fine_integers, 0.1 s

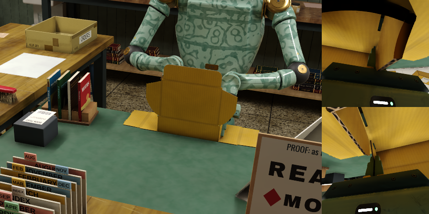R 497 -133 54, 62 -1 -79, 2 100 0, 2. L 500 108 18, 59 -3 -81, 4 100 0, 2. Base. Camera 2109 259 839, -88 -22 -41, -26 96 5
49739,-13347,5398,233,24756,-125,190,49995,10766,1846,548,25152,-198,219,0,0,0

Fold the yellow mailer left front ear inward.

49869,-13312,5394,206,24780,-126,1570,50029,10790,1192,490,25227,-176,0,-2,8,5
